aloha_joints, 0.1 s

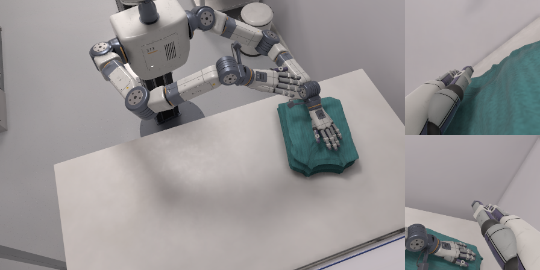R joints 100 -5 -69 67 86 -56 23, 545 263 383, -2 39 -92, 55 77 31, 30, tips 55 104 74, 27 144 97, 5 154 102, -18 145 97, -40 123 85. L joints 37 53 -29 71 68 -31 -11, 704 466 49, 42 -5 -91, -90 10 -42, 29, tips 55 -104 75, 26 -143 97, 5 -153 102, -17 -142 101, -40 -123 85. Torso joints 639. Base. Camera 1057 -245 1333, -43 18 -89, 46 89 -4
[0.638, 0.929, -0.513, 1.244, 1.190, -0.534, -0.184, 0.31, 0.055, -0.104, 0.075, 0.026, -0.143, 0.097, 0.005, -0.153, 0.102, -0.017, -0.142, 0.101, -0.040, -0.123, 0.085, 1.744, -0.082, -1.203, 1.164, 1.497, -0.977, 0.394, 0.31, 0.055, 0.104, 0.074, 0.027, 0.144, 0.097, 0.005, 0.154, 0.102, -0.018, 0.145, 0.097, -0.040, 0.123, 0.085, 0.639, 0.000, 0.000, 0.000]

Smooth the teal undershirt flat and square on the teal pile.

[0.632, 0.923, -0.513, 1.234, 1.199, -0.525, -0.196, 0.31, 0.055, -0.104, 0.075, 0.026, -0.142, 0.098, 0.005, -0.153, 0.102, -0.017, -0.145, 0.097, -0.040, -0.122, 0.086, 1.744, -0.082, -1.203, 1.165, 1.496, -0.977, 0.394, 0.30, 0.056, 0.104, 0.074, 0.026, 0.143, 0.097, 0.005, 0.153, 0.102, -0.018, 0.145, 0.097, -0.040, 0.123, 0.085, 0.639, 0.000, 0.000, 0.000]
